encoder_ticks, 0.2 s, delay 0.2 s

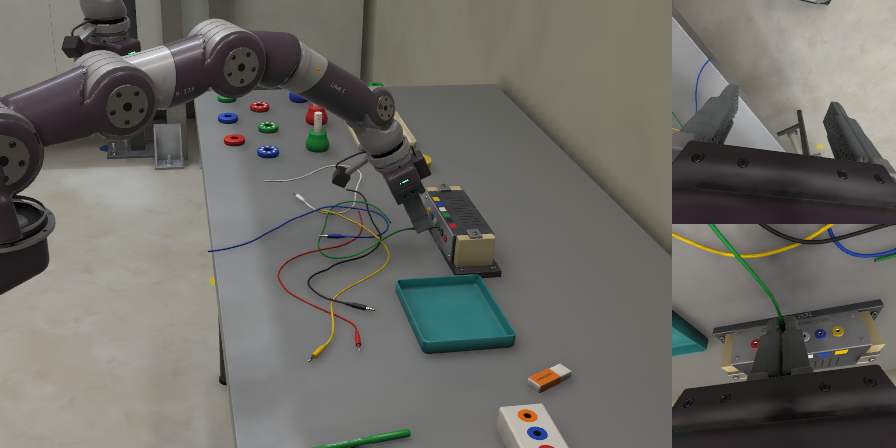R joints 24 77 -8 53 -19 35 39, 641 -495 52, 29 -33 -90, 76 65 0, 7. L joints -34 23 13 90 0 55 35, 411 -52 213, 0 0 -100, 0 100 0, 94. Torso joints 708. Camera -587 -1028 727, 77 44 -46, 51 -86 3
2323,2926,1960,2647,1832,2448,2487,7,1656,2308,2194,3068,2047,2671,2441,94,708

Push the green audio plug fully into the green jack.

2322,2920,1973,2662,1766,2392,2548,0,1654,2312,2193,3064,2047,2673,2442,94,708
